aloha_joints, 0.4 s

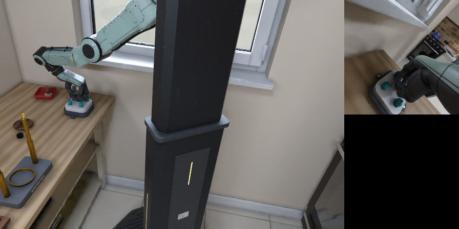R joints -37 43 34 -21 -107 145, 561 253 83, 0 -1 -100, -31 -95 1, 15, tips 14 37 148, 32 71 150, 8 72 150, -13 52 68. Torso joints 786. Base. Camera -738 393 841, 73 -39 -56, -43 -90 8
[-0.646, 0.747, 0.585, -0.374, -1.869, 2.523, 0.13, 0.014, 0.037, 0.148, 0.032, 0.071, 0.150, 0.008, 0.072, 0.150, -0.013, 0.052, 0.068, 0.786, 0.000, 0.000, 0.000]

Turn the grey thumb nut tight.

[-0.643, 0.752, 0.579, -0.362, -1.871, 2.534, 0.14, 0.015, 0.036, 0.148, 0.031, 0.073, 0.150, 0.007, 0.072, 0.150, -0.013, 0.051, 0.068, 0.786, 0.000, 0.000, 0.000]
